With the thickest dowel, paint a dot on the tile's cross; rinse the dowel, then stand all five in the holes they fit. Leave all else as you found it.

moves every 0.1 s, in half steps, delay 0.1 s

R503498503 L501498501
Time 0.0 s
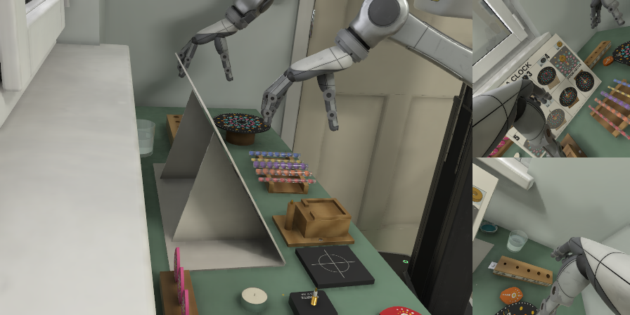C523 R487571556500600500400500509104t509490633i525612635m507613635r489613631e547503633 L536567464500600500600500491104t509510633i525388635m506387635r489387631e644544449

Ri499500500m500498500
Ri497500500m499479498r500489501
Ri494500500m498453484r499455493
Ri493500499m500443458r499438468
Rm501461455r500450443
Rm502485470r500479452
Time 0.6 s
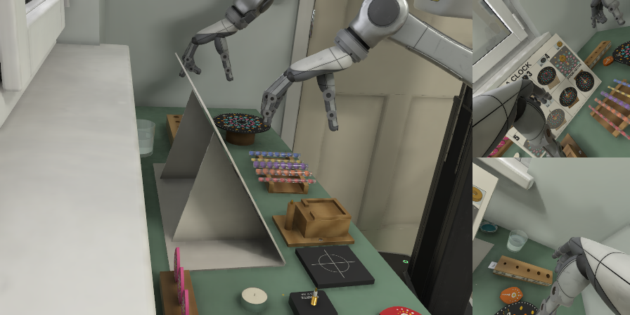C523 R487571556500600500400500509081t509490633i519612635m505562615r488564620e547503634 L536567464500600500600500491104t509510633i525388635m506387635r489387631e644544449

Rm501497489r501496480
Rm500499494r501500494
Rm500500495r501500497
R504498499
R513506490494498497500
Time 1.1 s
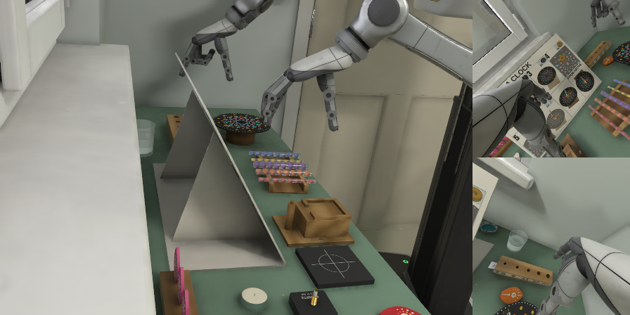C523 R487571556500600500400500509073t509490633i517612634m506547582r489543573e547503633 L536567464500600500600500491104t509510633i525388635m506387635r489387631e644544449

R530520470486494491500e506514494
R554534446475492483500e507518493
R578542422462490476500e511530492
R601544400452490469500e518542490
R620536383439494462500e523550489
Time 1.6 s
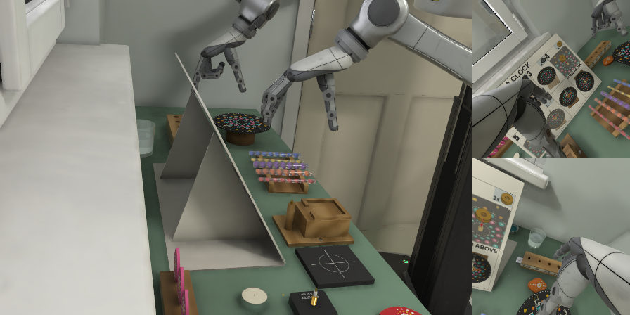C523 R498578543513598483401513502073t509490633i517612634m507547580r489543572e548507632 L536567464500600500600500491104t509510633i525388635m506387635r489387631e644544449

R635518372429500455500e528558489
R635494369421508449500e533562487
R625468370415518443500e538566485
R598448386415528440500e544568485
R567436405418540438500e548570483
